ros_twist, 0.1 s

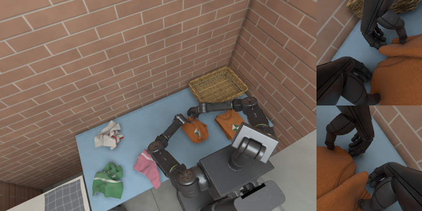R 541 -120 16, -13 -5 -99, 90 41 -14, 35, tips 13 16 105, 18 63 105, 4 63 105, -10 63 102, -23 65 91. L 535 -15 15, -13 5 -99, -91 40 14, 34, tips 13 -16 104, 18 -62 105, 3 -63 105, -11 -63 102, -23 -64 92. Base. Camera -13 329 1328, 50 -16 -85, -41 -91 -7

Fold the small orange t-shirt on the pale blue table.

right_twist: {linear: {x: 0.000, y: 0.000, z: 0.000}, angular: {x: 0.00, y: 0.00, z: 0.00}}
right_gripper: {position: 0.034}
right_thumb: {thumb_x: 0.000, thumb_y: 0.000, thumb_z: 0.000}
right_index: {index_x: 0.000, index_y: -0.009, index_z: 0.010}
right_middle: {middle_x: 0.000, middle_y: 0.000, middle_z: 0.000}
right_ring: {ring_x: 0.000, ring_y: 0.000, ring_z: 0.000}
right_little: {little_x: 0.000, little_y: 0.000, little_z: 0.000}
left_twist: {linear: {x: 0.000, y: 0.000, z: 0.000}, angular: {x: 0.00, y: 0.00, z: 0.00}}
left_gripper: {position: 0.034}
left_thumb: {thumb_x: -0.001, thumb_y: 0.000, thumb_z: 0.010}
left_index: {index_x: 0.000, index_y: 0.000, index_z: 0.000}
left_middle: {middle_x: 0.000, middle_y: 0.000, middle_z: 0.000}
left_ring: {ring_x: 0.000, ring_y: 0.000, ring_z: 0.000}
left_little: {little_x: 0.000, little_y: 0.000, little_z: 0.000}
cmd_vel: {linear: {x: 0.000, y: 0.000}, angular: {z: 0.00}}
